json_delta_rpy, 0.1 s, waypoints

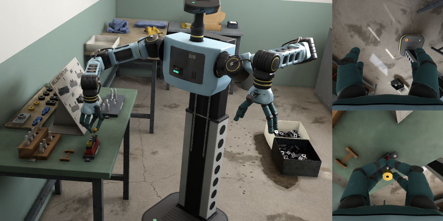R 488 -231 90, -1 0 -100, -100 -2 1, 0, tips 19 -9 128, 19 7 127, -19 17 131, -19 -18 130. L 330 473 317, 0 0 -100, 0 -100 0, 112, tips 19 66 131, 19 -66 131, -19 -66 131, -19 66 131. Base. Camera 1428 949 867, -71 -57 -41, -64 76 5

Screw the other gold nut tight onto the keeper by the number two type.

{"right": {"position": {"x": 0.6, "y": -1.9, "z": -10.6}, "rotation": {"roll": 0.1, "pitch": -0.6, "yaw": 0.0}, "thumb": {"thumb_x": 0.0, "thumb_y": 0.2, "thumb_z": 0.0}, "index": {"index_x": 0.0, "index_y": -0.1, "index_z": -0.1}, "middle": {"middle_x": 0.0, "middle_y": -12.2, "middle_z": -5.0}, "ring": {"ring_x": 0.0, "ring_y": 12.0, "ring_z": -4.0}}, "left": {"position": {"x": -0.9, "y": -1.3, "z": 0.7}, "rotation": {"roll": 0.0, "pitch": -0.1, "yaw": 0.0}}, "base": {"forward": 0.3, "left": 0.2, "turn_left": 0.0}}
